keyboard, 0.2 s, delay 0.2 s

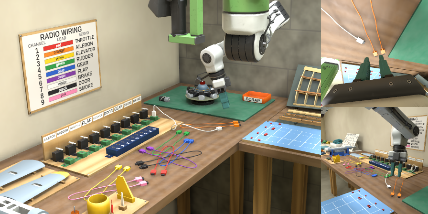R 260 654 2028, 27 96 -4, 14 0 99, 28. Base. Camera 756, -1 31 95, 100 3 0

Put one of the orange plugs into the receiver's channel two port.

> d4 f4 q1
